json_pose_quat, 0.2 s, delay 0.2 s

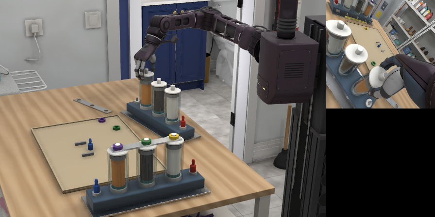R 500 -224 177, 0 0 -100, 73 68 0, 51, tips 14 8 105, 20 71 105, 5 71 105, -9 36 47, -18 36 43. Base. Camera 755 1713 847, -15 -91 -38, -99 16 1
{"arm": {"position": [0.500, -0.224, 0.177], "rotation": [0.001, 0.398, 0.918, -0.001], "gripper": 0.051, "thumb": [0.014, 0.008, 0.105], "index": [0.020, 0.071, 0.105], "middle": [0.005, 0.071, 0.105], "ring": [-0.009, 0.036, 0.047], "little": [-0.018, 0.036, 0.043]}, "base": [0.000, 0.000, 0.000]}

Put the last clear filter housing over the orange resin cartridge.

{"arm": {"position": [0.500, -0.224, 0.170], "gripper": 0.036, "thumb": [0.014, 0.032, 0.101], "index": [0.019, 0.058, 0.104], "middle": [0.005, 0.059, 0.103], "ring": [-0.009, 0.035, 0.047]}}
